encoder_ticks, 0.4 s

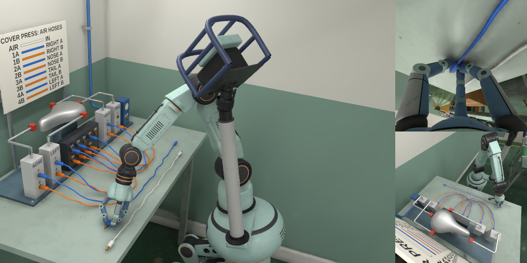R joints -43 9 117 11 27 -147, 316 365 14, 7 38 -92, -100 4 -6, 11, tips 0 -27 147, 3 2 146, -9 4 149. Torso joints 84. Base. Camera -206 1296 919, 23 -87 -44, -95 -30 10
1560,2152,3380,2176,2356,375,11,0,-27,147,3,2,146,-9,4,149,84,0,0,2048

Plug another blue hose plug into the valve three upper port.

1560,2156,3379,2179,2356,372,26,0,1,132,-26,-16,117,28,-16,115,84,0,0,2048
